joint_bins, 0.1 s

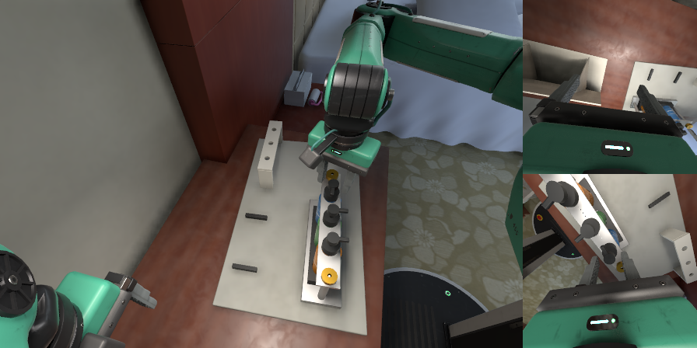R joints 88 37 -78 124 -85 100 -163, 442 -112 986, -1 0 -100, 94 -34 -1, 42. L joints 97 40 -81 83 94 -104 45, 663 252 1061, 0 0 -100, 0 -100 0, 110. Torso joints 578. Camera 472 227 1414, 22 -59 -78, -96 -26 -7

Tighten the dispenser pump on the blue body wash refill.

125 128 125 129 123 126 122 98 128 128 128 128 128 128 128 255 128
